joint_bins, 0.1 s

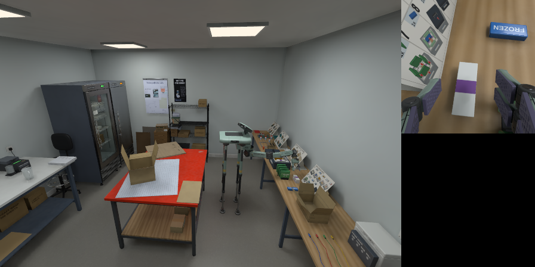R joints 54 105 -92 74 -114 102 101, 820 -327 961, 4 -64 -77, -100 -7 0, 71. Torso joints 618. Base. Camera -295 -2616 2255, -8 94 -33, 100 8 0

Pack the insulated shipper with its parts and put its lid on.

124 125 125 120 127 128 130 152 128 128 128 128
